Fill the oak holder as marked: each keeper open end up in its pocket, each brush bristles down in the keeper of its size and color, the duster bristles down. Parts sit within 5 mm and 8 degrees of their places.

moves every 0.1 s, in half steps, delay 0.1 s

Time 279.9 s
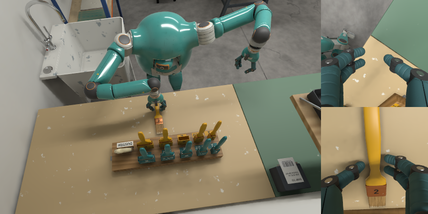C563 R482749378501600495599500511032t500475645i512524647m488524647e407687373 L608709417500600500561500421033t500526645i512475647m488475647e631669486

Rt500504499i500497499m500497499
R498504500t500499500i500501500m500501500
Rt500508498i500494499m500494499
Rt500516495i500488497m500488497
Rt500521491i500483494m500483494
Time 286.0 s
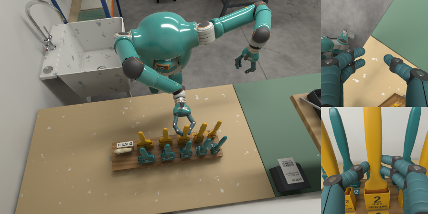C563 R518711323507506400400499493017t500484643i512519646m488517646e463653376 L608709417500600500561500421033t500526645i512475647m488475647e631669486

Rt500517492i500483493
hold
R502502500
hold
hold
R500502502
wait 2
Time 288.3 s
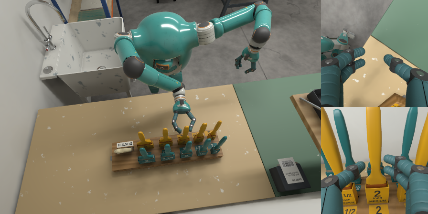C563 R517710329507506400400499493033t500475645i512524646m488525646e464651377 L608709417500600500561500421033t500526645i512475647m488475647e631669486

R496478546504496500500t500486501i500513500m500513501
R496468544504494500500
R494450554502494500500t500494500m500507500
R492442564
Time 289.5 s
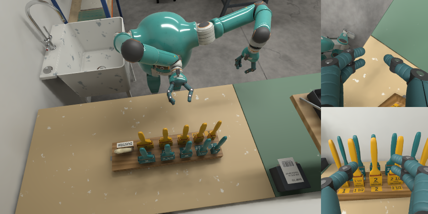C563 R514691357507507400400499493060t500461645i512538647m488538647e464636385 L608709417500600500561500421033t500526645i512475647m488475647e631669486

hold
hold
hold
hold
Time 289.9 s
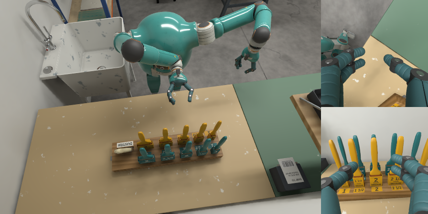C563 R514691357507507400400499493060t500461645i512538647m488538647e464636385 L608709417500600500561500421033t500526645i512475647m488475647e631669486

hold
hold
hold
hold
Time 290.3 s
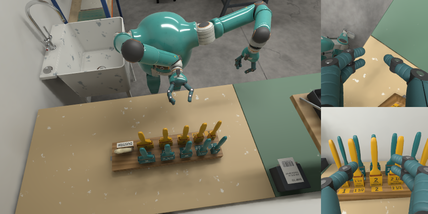C563 R514691357507507400400499493060t500461645i512538647m488538647e464636385 L608709417500600500561500421033t500526645i512475647m488475647e631669486

hold
B498501494
B492503479
B485505461
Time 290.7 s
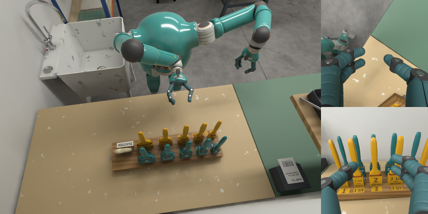C563 R514691357507507400400499493060t500461645i512538647m488538647e464636386 L607709416500600501560500420033t500526645i512475647m488475647e631669485

R500498504 B480507448
B479508445
B481508451
B487505466
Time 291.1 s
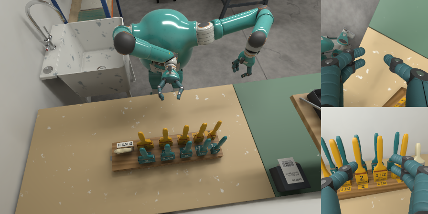C563 R499691364493507400400499507060t500461645i512538647m488538647e454636399 L600709409500600500549500413033t500526645i512475647m488475647e633669474

B495502485
hold
hold
hold
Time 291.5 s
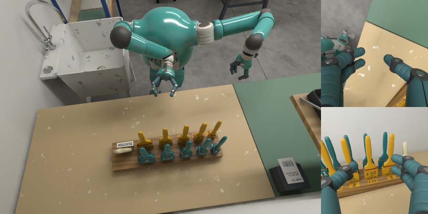C563 R493691368486507401401499513060t500461645i512538647m488538647e450636405 L597709407500600500543500410033t500526645i512475647m488475647e634669469

hold
hold
hold
hold
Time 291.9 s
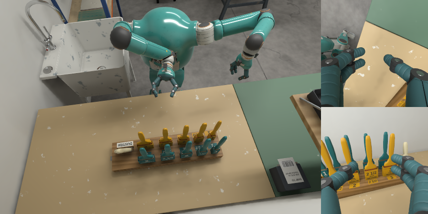C563 R494691367487507401401499513060t500461645i512538647m488538647e450636405 L597709406500600500543500410033t500526645i512475647m488475647e634669469

R488498482504500500500t500508500i500495500m500492500
R472494462508500500500t500510500m500489500
R446496440514498500500t500505500i500495500m500495500
R426500424520494500500t500504500i500495500m500495500
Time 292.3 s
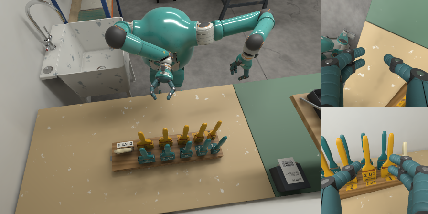C563 R489691362487511401401498513047t500468646i512534647m488531647e445635405 L597709406500600500543500410033t500526645i512475647m488475647e634669469

R410506417522492500500t500503500i500495500
R404512415520490500500i500498500m500498500
R402520415518490500500t500507499i500495499m500494499
R402526417514488498500t500501500i500498500m500499500
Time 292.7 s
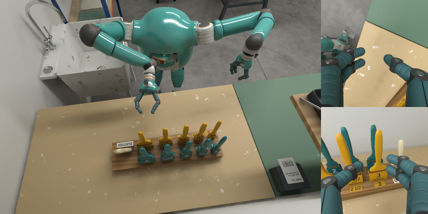C563 R470693343492526404400497507041t500471646i512530647m488528647e418634409 L597709406500600500543500410033t500526645i512475647m488475647e634669469

R404534419512486498500t500499500
R404540421508486498500
R414544426506486498500
R424546434504486498500m500501500
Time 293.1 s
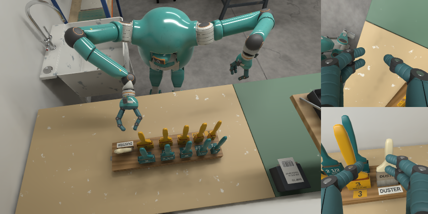C563 R449701326502534406400499498039t500472645i512528647m488527647e396642415 L597709406500600500543500410033t500526645i512475647m488475647e634669469

R442538456502488498500
R462528478500492498500
R482514492
R496504498
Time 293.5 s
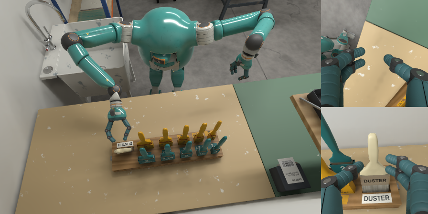C563 R439708317509535407400500490039t500472645i512528647m488528647e387650417 L597709406500600500543500410033t500526645i512475647m488475647e634669469

hold
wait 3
R502498500
hold
hold
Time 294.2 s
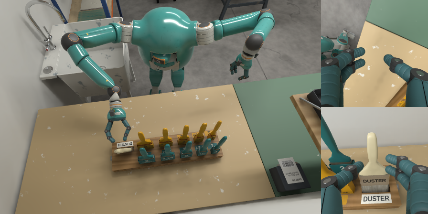C563 R439708317509534407400500490039t500472645i512528647m488528647e387651417 L597709406500600500543500410033t500526645i512475647m488475647e634669469

R500500498
hold
R500500500
R502502496
R502504490
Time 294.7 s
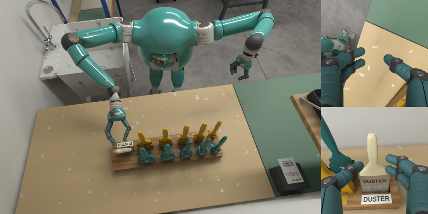C563 R439708317509534407400500490039t500472645i512528647m488528647e387651417 L597709406500600500543500410033t500526645i512475647m488475647e634669469

R506506480
R508510472
R508512468
R506512468502500502500
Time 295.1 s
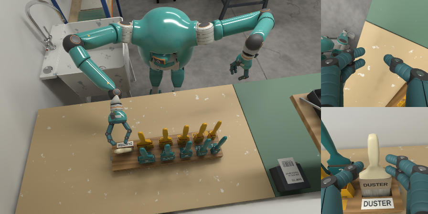C563 R440710313509534407400500490039t500472645i512528647m488528647e390652414 L597709406500600500543500410033t500526645i512475647m488475647e634669469

R506510472
R504508476
R502506482
R502506486
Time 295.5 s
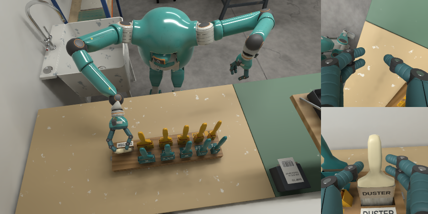C563 R441712306509535407400500490039t500472645i512528647m488528647e394653410 L597709406500600500543500410033t500526645i512475647m488475647e634669469

R500504490
R500502494
hold
hold
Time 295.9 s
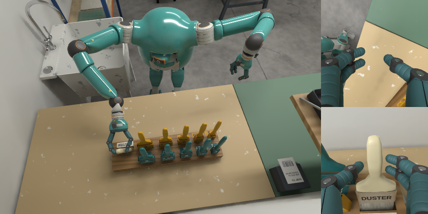C563 R441713304509535407400500490039t500472645i512528647m488528647e395654408 L597709406500600500543500410033t500526645i512475647m488475647e634669469

Rt500505500i500495500m500495500
hold
Rt500505500i500495500m500495500
Rt500505500i500495500m500495500
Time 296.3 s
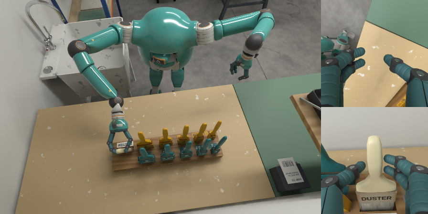C563 R441713304509535407400500490033t500475645i512525647m488524647e395654408 L597709406500600500543500410033t500526645i512475647m488475647e634669469

Rt500505500i500495500m500495500
Rt500505500i500495500m500495500
Rt500505500i500499500m500495500
Rt500502499i500497499m500498499
Rt500506498i500493498m500495498
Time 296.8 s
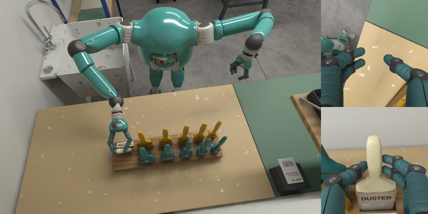C563 R441713304509535407400500490023t500480646i512520647m488519647e395654408 L597709406500600500543500410033t500526645i512475647m488475647e634669469

Rt500511495i500489496m500491496
Rt500513495i500489496m500490497
Rt500513495
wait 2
R500498502498500500500
R500496504496500500500
R498496508492500498500
R498494512488500498500
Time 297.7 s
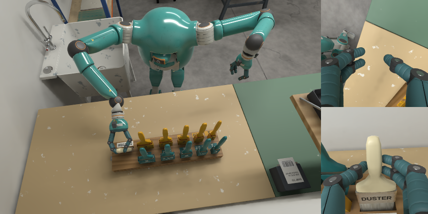C563 R441713305509534406400500490020t500481645i512519646m488518646e394655409 L597709406500600500543500410033t500526645i512475647m488475647e634669469

R496494516486500498500
R498492520484498498500
R498494522482498498500
R496498522480500498500
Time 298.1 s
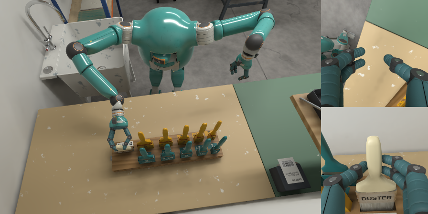C563 R440711308510524404401500490020t500481645i512519646m488518646e390659410 L597709406500600500543500410033t500526645i512475647m488475647e634669469

R496500520482500498500
R498500518484500498500
R500500514486498498500
R498502512490498498500
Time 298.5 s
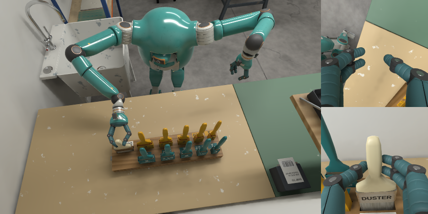C563 R440710312510511401401500490020t500481645i512519646m488518646e386664411 L597709406500600500543500410033t500526645i512475647m488475647e634669469

R498502508492500500500
R500500504
R500502502498500500500
hold
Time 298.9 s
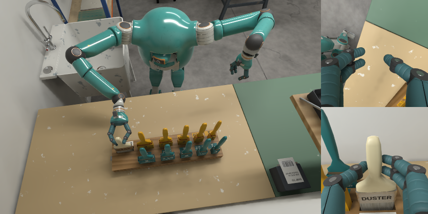C563 R440711314511505401401500489020t500481645i512519646m488518646e385666412 L597709406500600500543500410033t500526645i512475647m488475647e634669469

hold
R500498500
hold
R500500500502500500500
R500500498504500500500
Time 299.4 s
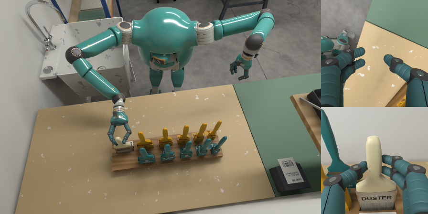C563 R440711314511505401401500489020t500481645i512519646m488518646e385667412 L597709406500600500543500410033t500526645i512475647m488475647e634669469

R500500498504500500500
R500502500
hold
R500502500t500510497i500492498m500493498
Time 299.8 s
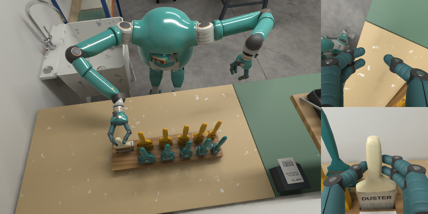C563 R440711314511507401401500489020t500481645i512519646m488518646e385666412 L597709406500600500543500410033t500526645i512475647m488475647e634669469

Rt500503499i500497499m500497499
Rt500499500i500501500m500501500
Rt500498500i500502500m500502500
Rt500497500i500503500m500503500
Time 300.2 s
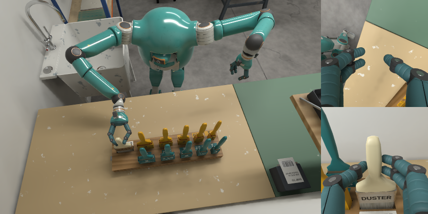C563 R440711314511507401401500489022t500480645i512520647m488518647e385666412 L597709406500600500543500410033t500526645i512475647m488475647e634669469

Rt500496500i500504500m500504500
Rt500493500i500506500m500507500
hold
hold
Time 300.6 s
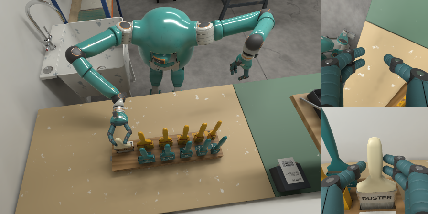C563 R440711314511507401401500489030t500476646i512524647m488522647e385666412 L597709406500600500543500410033t500526645i512475647m488475647e634669469

hold
hold
hold
hold
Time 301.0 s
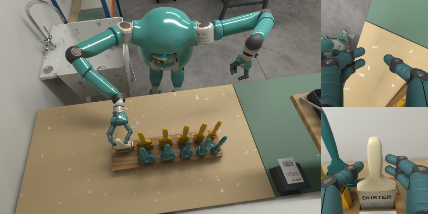C563 R440711314511507401401500489039t500472646i512527647m488527647e385666412 L597709406500600500543500410033t500526645i512475647m488475647e634669469

hold
R498500500
hold
hold
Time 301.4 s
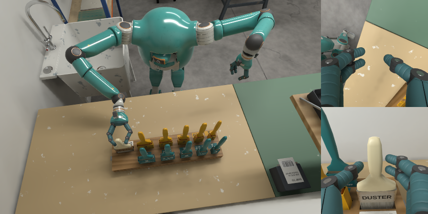C563 R439711314511507401401500489039t500471646i512527647m488527647e385666412 L597709406500600500543500410033t500526645i512475647m488475647e634669469

hold
hold
hold
hold
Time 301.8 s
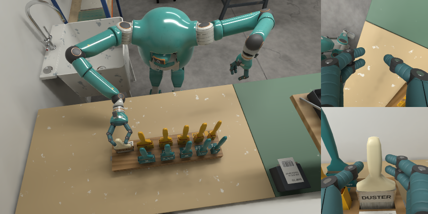C563 R439711314511507401401500489039t500471646i512527647m488527647e385666412 L597709406500600500543500410033t500526645i512475647m488475647e634669469

hold
hold
R498500512t500499500i500501500m500502500
R498498524t500490500i500510500m500510500
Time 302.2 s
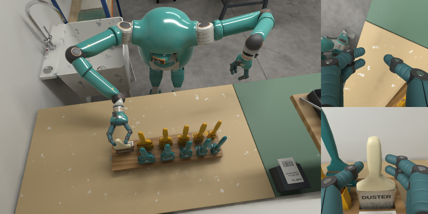C563 R439711314511507401401500489039t500471646i512527647m488527647e385666412 L597709406500600500543500410033t500526645i512475647m488475647e634669469

R496496534t500490500i500510500m500510500
R496494544t500492500i500508500m500508500
R494490556
R494484566e476480534
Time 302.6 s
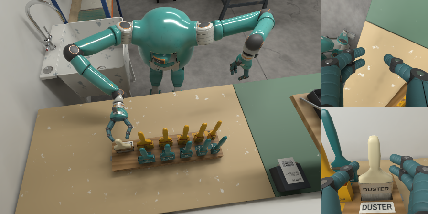C563 R439710321511507401401500489057t500462646i512536647m488536647e382665415 L597709406500600500543500410033t500526645i512475647m488475647e634669469

R494478570e472480540
R494474568e470484544
R494478556
R496484540
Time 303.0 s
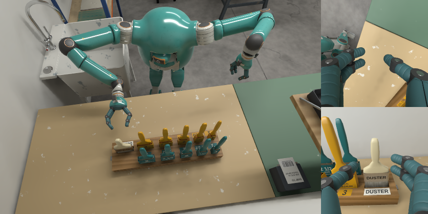C563 R437707334511507401401500489059t500461646i512537647m488538647e376661424 L597709406500600500543500410033t500526645i512475647m488475647e634669469

R498490520
hold
hold
hold
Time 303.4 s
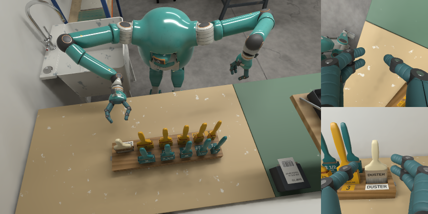C563 R437704341511507401401500489059t500461646i512537647m488538647e373661428 L597709406500600500543500410033t500526645i512475647m488475647e634669469

R500500500
hold
hold
hold
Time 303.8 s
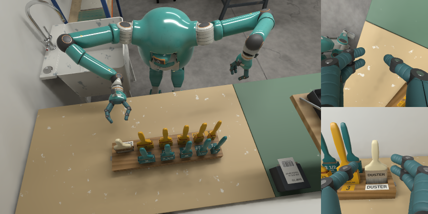C563 R437704341511507401401500489059t500461646i512537647m488538647e373661428 L597709406500600500543500410033t500526645i512475647m488475647e634669469

hold
hold
hold
hold
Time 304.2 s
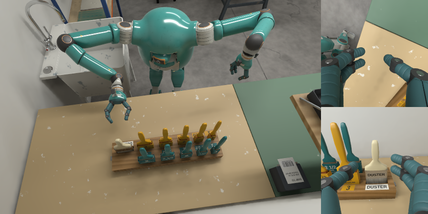C563 R437704341511507401401500489059t500461646i512537647m488538647e373661428 L597709406500600500543500410033t500526645i512475647m488475647e634669469

done
